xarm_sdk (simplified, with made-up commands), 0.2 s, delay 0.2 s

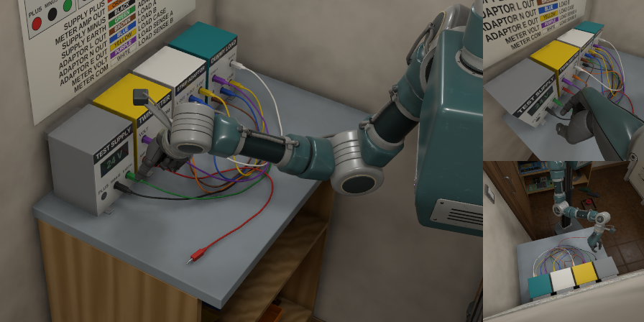R 579 -181 120, 53 17 -83, -2 -98 -21, 7, tips 13 32 124, 15 64 126, 7 44 67, -10 41 60, -22 41 54. Base. Camera 216 921 1104, 12 -76 -63, -98 -20 6
arm.set_servo_cartesian([578.6, -181.1, 120.3, -165.6, -31.0, -8.9])
arm.set_gripper_position(59)
arm.move_thumb(12.7, 32.4, 123.6)
arm.move_index(15.1, 64.2, 125.6)
arm.move_middle(6.9, 44.0, 67.0)
arm.move_ring(-9.8, 40.6, 59.6)
arm.move_little(-22.2, 40.6, 54.1)
base.move(0.0, 0.0, 0.0)

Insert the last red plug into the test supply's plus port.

arm.set_servo_cartesian([517.4, -149.9, 116.1, -164.0, -31.8, 17.5])
arm.set_gripper_position(74)
arm.move_thumb(14.8, 30.2, 124.2)
arm.move_index(14.4, 63.9, 125.5)
arm.move_middle(6.4, 44.1, 72.1)
arm.move_ring(-9.8, 40.5, 64.7)
arm.move_little(-21.9, 40.0, 58.2)
